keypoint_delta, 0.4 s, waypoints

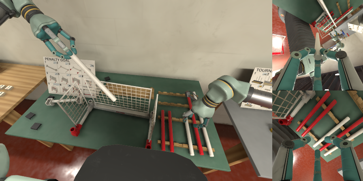R 280 524 290, -17 99 0, 98 17 12, 44, tips 0 -30 147, 26 15 147, -26 15 147. L -256 215 405, 64 68 -36, 48 2 88, 14, tips 0 15 145, 12 -7 146, -13 -7 146. Base. Head 8 46. Camera 715, 0 72 69, 100 0 0

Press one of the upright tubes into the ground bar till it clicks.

R530590508529513516540494486t500499500i501500500m500501500 L460592519478525519473525510t500476485i469517476m532518474 B500500500
